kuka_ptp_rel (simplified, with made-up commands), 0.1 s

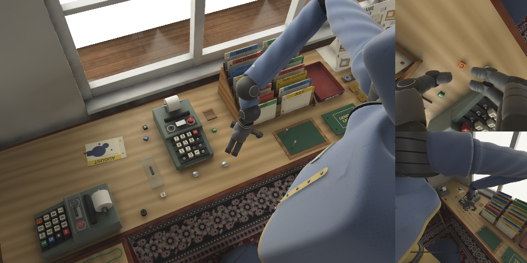R joints 75 55 -120 126 -54 -36 50, 467 -286 67, 9 2 -100, -20 98 0, 34, tips 0 -29 158, 15 28 160, -15 28 160. Torso joints 907. Base. Camera 177 454 1357, 30 -45 -84, -80 -60 3

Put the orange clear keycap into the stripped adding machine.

PTP_REL {A1 0.24, A2 0.25, A3 -0.13, A4 -0.34, A5 0.53, A6 1.37, A7 -10.23}
GRIP(34.2)
